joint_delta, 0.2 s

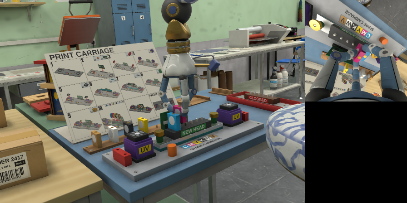R joints -26 22 7 118 -4 40 -54, 397 210 88, 0 0 -100, 1 100 0, 21, tips 0 -4 144, 23 12 146, -23 13 146. Torso joints 517. Base. Camera -181 703 304, 80 -55 -24, -59 -81 -8

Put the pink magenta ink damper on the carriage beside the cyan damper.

R510500506505509490486485t500514491i475489487m525490487 B500500500
